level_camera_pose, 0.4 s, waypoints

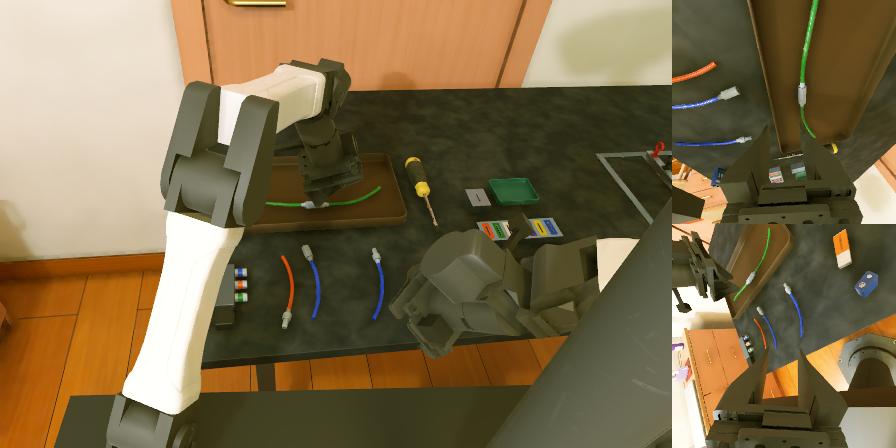R 157 550 429, -42 74 53, 65 65 -39, 38. L 1 611 667, 29 94 19, -14 -16 98, 40. Camera 701, 4 72 69, 100 -6 0
R539638357458574553565565461038 L500653417529594519486484598040

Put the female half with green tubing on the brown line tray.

L499649412529594519486485598040
